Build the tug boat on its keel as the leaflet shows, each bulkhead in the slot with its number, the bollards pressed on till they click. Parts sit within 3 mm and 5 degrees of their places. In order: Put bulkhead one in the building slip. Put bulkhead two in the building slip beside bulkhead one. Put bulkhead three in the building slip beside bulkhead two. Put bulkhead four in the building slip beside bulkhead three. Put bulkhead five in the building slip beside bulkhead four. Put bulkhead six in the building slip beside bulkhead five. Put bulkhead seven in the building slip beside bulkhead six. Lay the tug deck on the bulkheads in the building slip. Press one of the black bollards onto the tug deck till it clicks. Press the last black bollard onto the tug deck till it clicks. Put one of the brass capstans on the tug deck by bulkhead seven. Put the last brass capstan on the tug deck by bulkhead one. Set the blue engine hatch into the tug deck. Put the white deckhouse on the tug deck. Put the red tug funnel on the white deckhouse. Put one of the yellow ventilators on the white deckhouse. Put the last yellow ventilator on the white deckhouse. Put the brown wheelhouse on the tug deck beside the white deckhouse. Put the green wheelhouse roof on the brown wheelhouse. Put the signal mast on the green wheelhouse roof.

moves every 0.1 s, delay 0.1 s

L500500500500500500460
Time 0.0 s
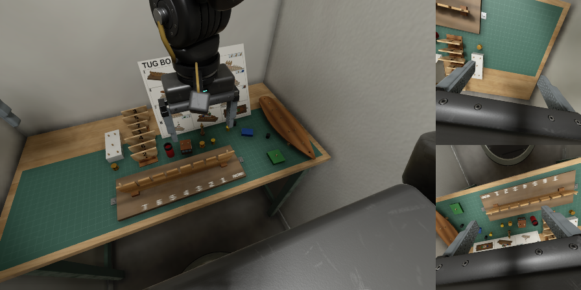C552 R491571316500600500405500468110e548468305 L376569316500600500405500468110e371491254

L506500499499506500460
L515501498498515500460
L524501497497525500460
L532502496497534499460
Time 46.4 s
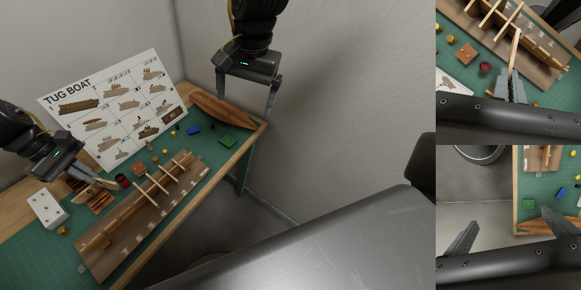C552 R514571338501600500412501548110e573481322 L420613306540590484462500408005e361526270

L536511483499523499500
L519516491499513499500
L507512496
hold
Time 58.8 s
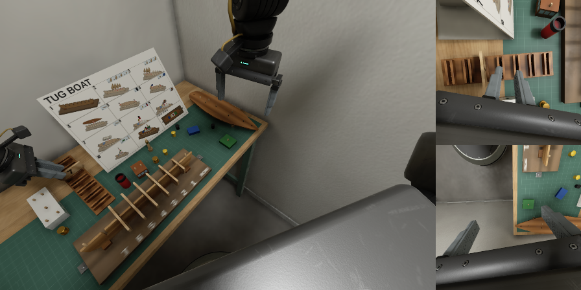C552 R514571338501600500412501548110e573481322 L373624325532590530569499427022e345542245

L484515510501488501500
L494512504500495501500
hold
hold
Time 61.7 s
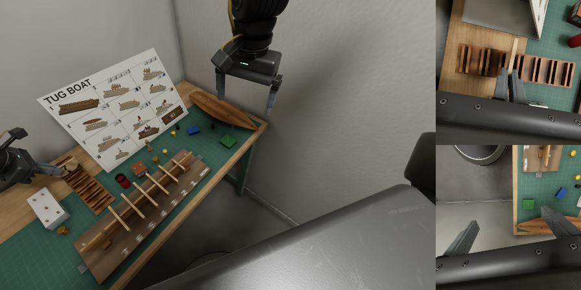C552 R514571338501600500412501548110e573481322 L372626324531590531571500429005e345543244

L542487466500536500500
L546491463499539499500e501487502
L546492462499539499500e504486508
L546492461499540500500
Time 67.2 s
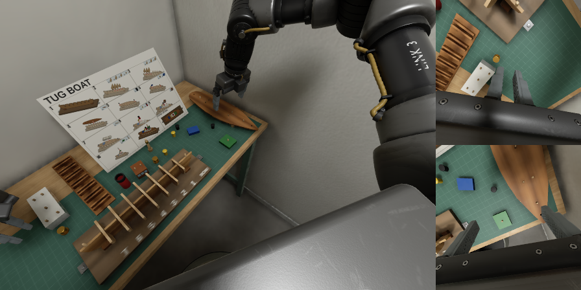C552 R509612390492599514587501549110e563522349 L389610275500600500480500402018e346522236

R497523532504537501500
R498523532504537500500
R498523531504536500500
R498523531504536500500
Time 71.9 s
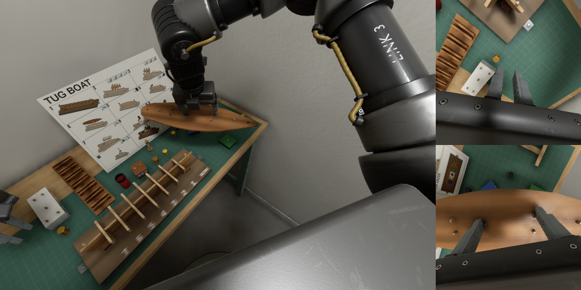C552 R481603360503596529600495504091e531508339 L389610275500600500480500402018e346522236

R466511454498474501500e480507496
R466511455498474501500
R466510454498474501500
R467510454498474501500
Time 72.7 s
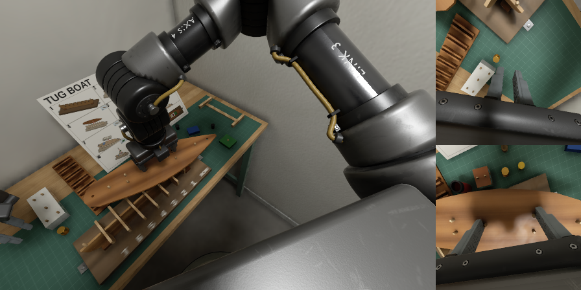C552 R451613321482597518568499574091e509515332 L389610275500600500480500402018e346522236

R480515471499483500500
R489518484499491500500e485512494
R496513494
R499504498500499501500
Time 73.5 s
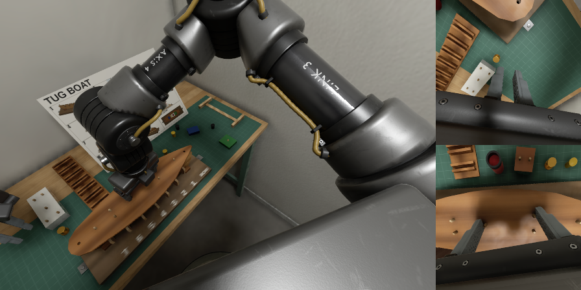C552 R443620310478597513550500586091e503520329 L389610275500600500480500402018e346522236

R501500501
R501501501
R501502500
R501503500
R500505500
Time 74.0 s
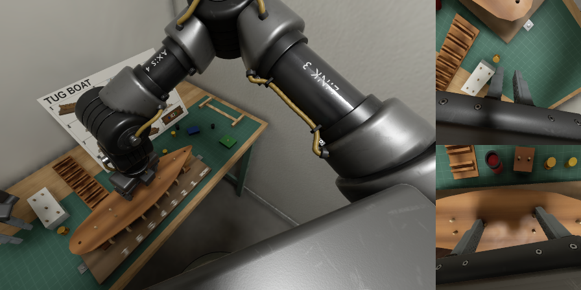C552 R444620310478597513551500586091e503521329 L389610275500600500480500402018e346522236

R500505500
R500505500
R500505500
R500505500
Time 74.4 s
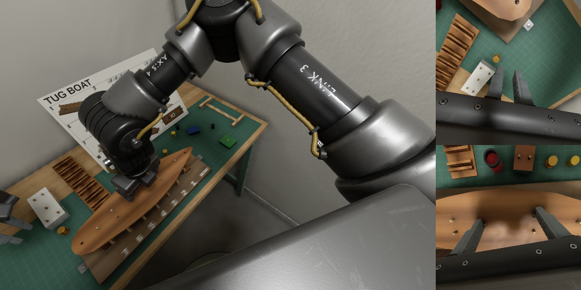C552 R444623310479597513551500586091e502523330 L389610275500600500480500402018e346522236

R500505500
R501505500
R501505500
R500505500500500499500
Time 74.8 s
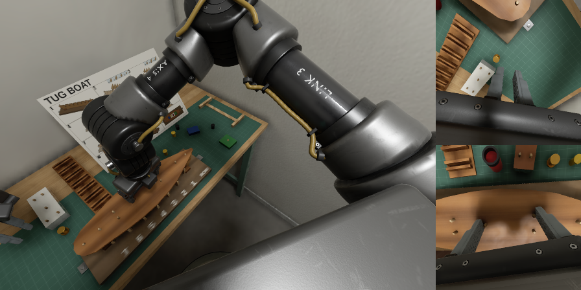C552 R444625310478597512551500586091e502524330 L389610275500600500480500402018e346522236

R500505500
R500504500
hold
hold
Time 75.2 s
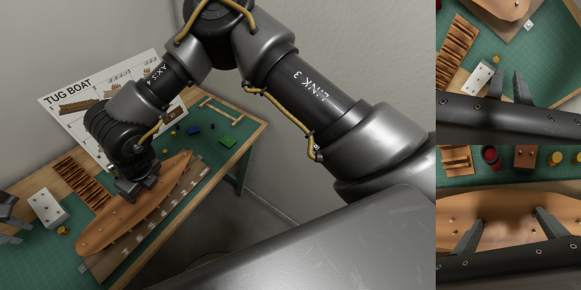C552 R443626310479597512550500586091e501525330 L389610275500600500480500402018e346522236

R501501500500500500510 L500500500
hold
hold
hold
R500500500
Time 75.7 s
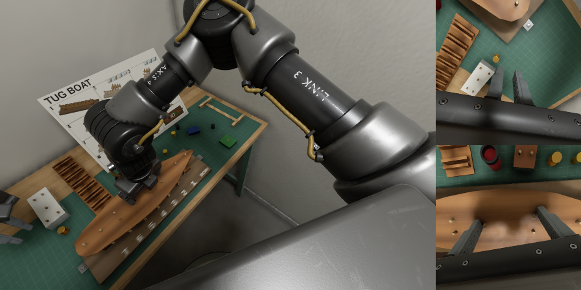C552 R444626310479597512551500586101e501525330 L389610275500600500480500402018e346522236

hold
hold
hold
R501488501
R503477504500502500460
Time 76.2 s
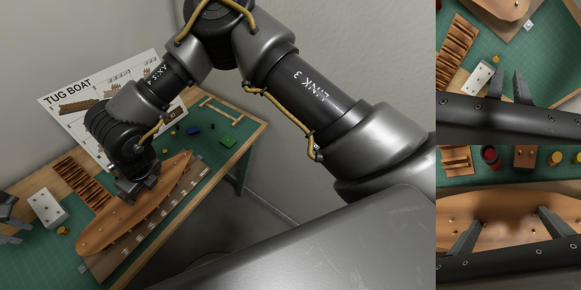C552 R444625310479597512550500586101e502524330 L389610275500600500480500402018e346522236

R510479514499506499460
R517489526499511498460
R525499540498517497460
R530505549497521497463
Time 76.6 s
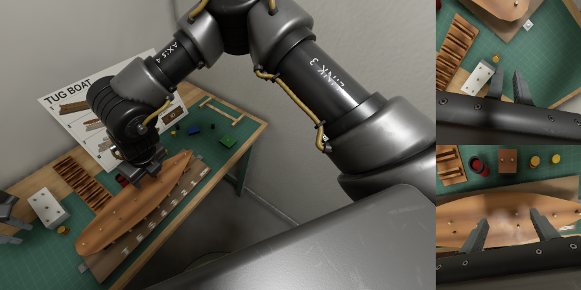C552 R450619321483598514563500577061e510520334 L389610275500600500480500402018e346522236

R532507553496522497500
R533507554496522497500e530505517
R533507552497522497500
R533506551497523497500
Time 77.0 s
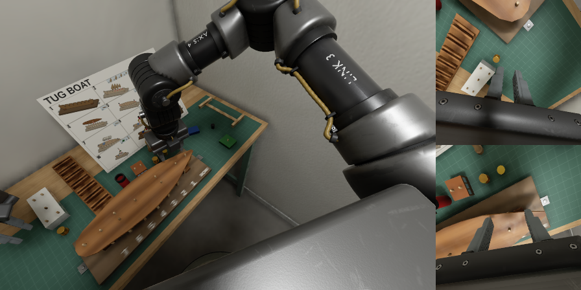C552 R464622343492599512585501553041e523523342 L389610275500600500480500402018e346522236

R532507551496523498500
R532507552496522498500
R533507552496522498500
R532506552496522499500
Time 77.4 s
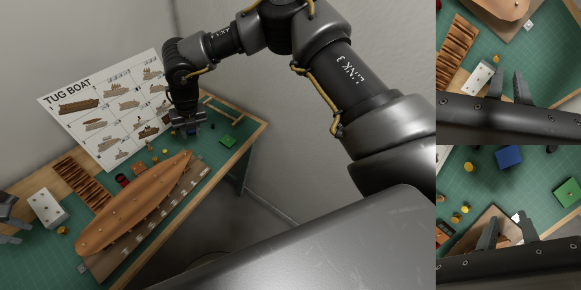C552 R478625365498600507598500522036e533528347 L389610275500600500480500402018e346522236

R531506551496522499500
R531508550496522500500
R525515543497519500500
R520523533498515500500
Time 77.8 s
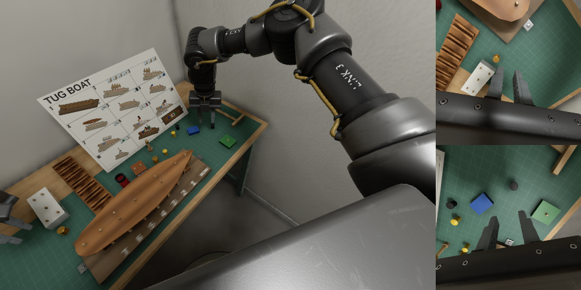C552 R491629386500600501600500490036e536536349 L389610275500600500480500402018e346522236

R511528519499508500500
R504527507500503500500
R500518501
hold
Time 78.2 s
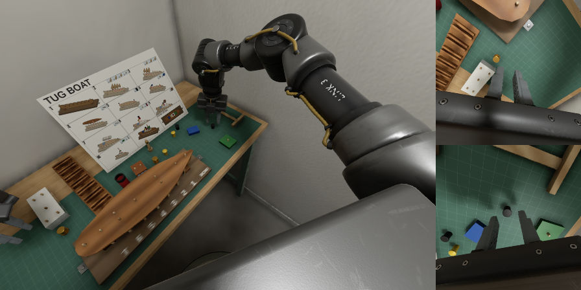C552 R494640391500600500598500483036e534545349 L389610275500600500480500402018e346522236

R500500500
hold
R500501500
R499506501
R499512501
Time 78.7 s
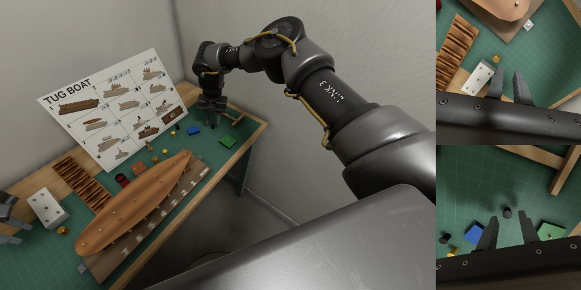C552 R494640391500600500598500483036e533546349 L389610275500600500480500402018e346522236

R500514501
R500513500
R500511500
R500508500
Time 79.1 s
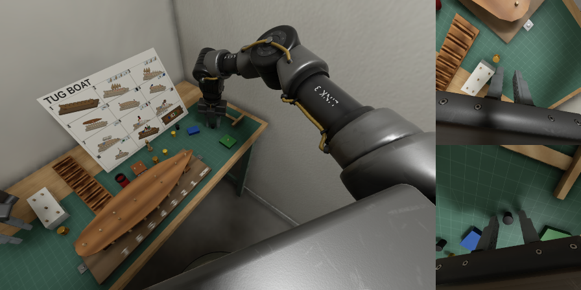C552 R494646391500600500598500483036e532550349 L389610275500600500480500402018e346522236

R500504499
hold
R500500500
R500500500500500500464
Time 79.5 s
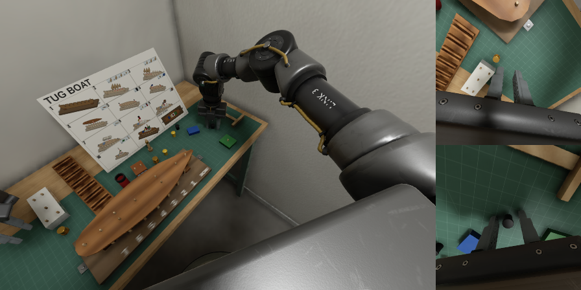C552 R494647391500600500598500483036e532551349 L389610275500600500480500402018e346522236

hold
hold
hold
hold
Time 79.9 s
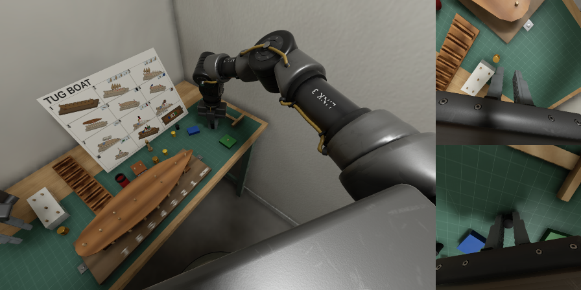C552 R494647391500600500598500483016e532551349 L389610275500600500480500402018e346522236

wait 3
R500487499
R499475496500498500500
R494470484500493500500
R488473469500487500500
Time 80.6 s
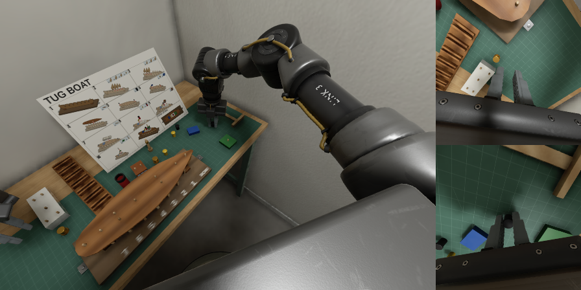C552 R494641390500600500599500485016e535544349 L389610275500600500480500402018e346522236

R482475457500482500500
R479478449499478500500
R478479447499477500500
R477478447499477500500
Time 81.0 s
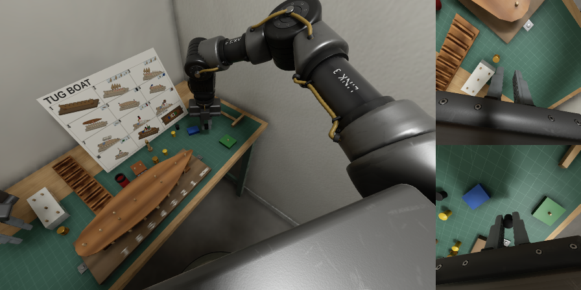C552 R486631371500600501599500513016e537533349 L389610275500600500480500402018e346522236

R478479447499477500500e486475491
R478480448499478499500e483478490
R480482452500480500500e482482490
R482486459500482500500
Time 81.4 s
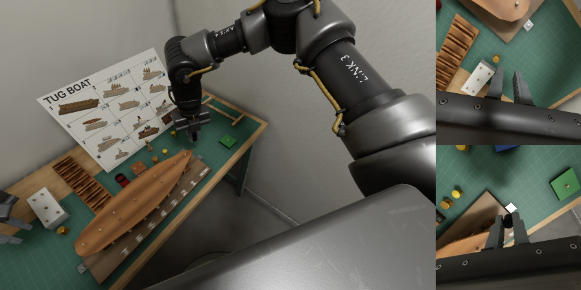C552 R476622349500600501590500544016e530524345 L389610275500600500480500402018e346522236

R489498473499488500500
R494510486499494500500
R498510495
R500504499
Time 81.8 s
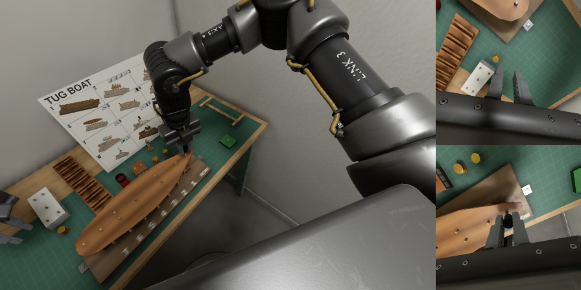C552 R472622339500600500582500557016e526524344 L389610275500600500480500402018e346522236

hold
hold
hold
hold
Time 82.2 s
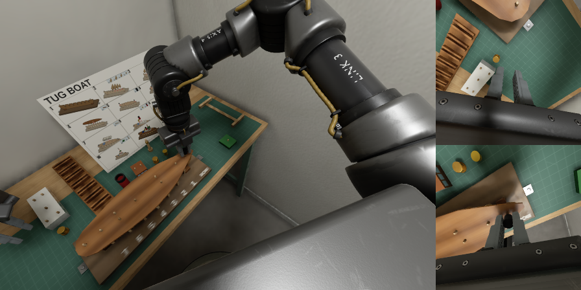C552 R472622339500600500582500557016e526524344 L389610275500600500480500402018e346522236

R500501500
R500502500
R500504500
R500505500
R500505500
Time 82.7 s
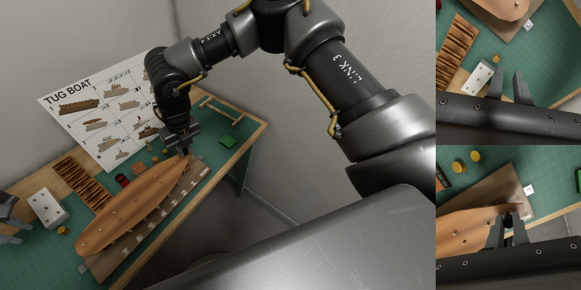C552 R472624339500600500582500557016e526525344 L389610275500600500480500402018e346522236

R500505500
R500505500
R500505500
R500505500
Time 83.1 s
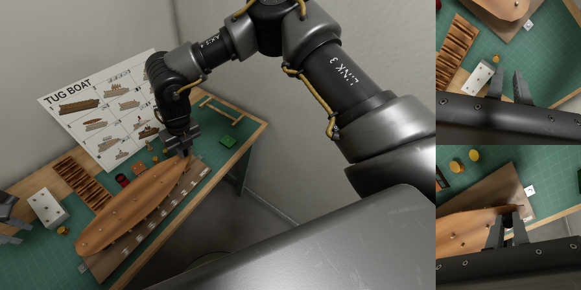C552 R471626339500600500582500557016e526527344 L389610275500600500480500402018e346522236

R500506500
R500506500
R500509500
R500511500
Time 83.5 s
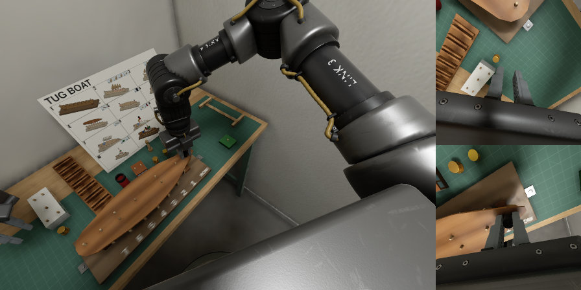C552 R471627340499600501582500557016e525528345 L389610275500600500480500402018e346522236

R501512500
R500501501
hold
hold
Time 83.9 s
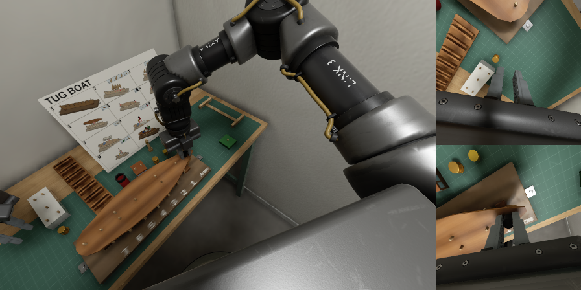C552 R471627339500600500582500557016e525528345 L389610275500600500480500402018e346522236

hold
hold
hold
R500501500500500500511
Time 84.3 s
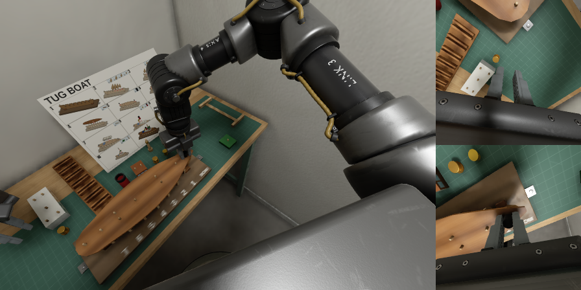C552 R471627339499600500582500557016e525528345 L389610275500600500480500402018e346522236

hold
hold
hold
hold
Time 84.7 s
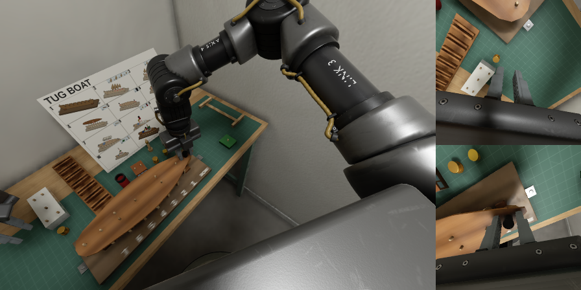C552 R471627339499600500582501557027e526528344 L389610275500600500480500402018e346522236

R501499500
hold
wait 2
R502486500 L509502514500493498518
R507471500 L518504529500486497500
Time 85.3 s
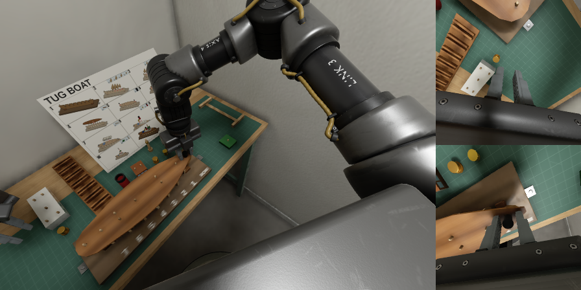C552 R472625339499600500582500557027e527527345 L390611277501600500484500401018e347522238

R522466500 L527506543500480495500
R540469500 L533507553500476494500
R553470500500500499500 L536508557501474494500e522502550
R559470499 L537509558502473493500e524505547
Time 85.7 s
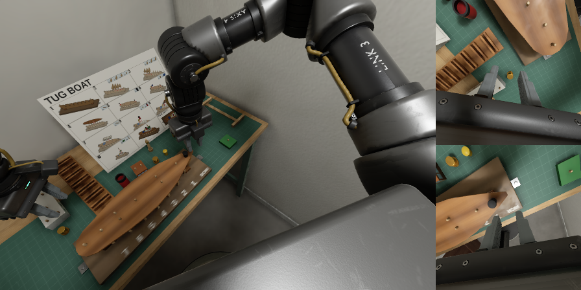C552 R486611339499600501582500557027e542516345 L403614297509600501517500401036e355522258

R560470498 L535509558503473493500
R558470498e561477492 L535508559503472493500
R548476498e550480489 L535508559504472494500
R536483499 L534508559505473495500
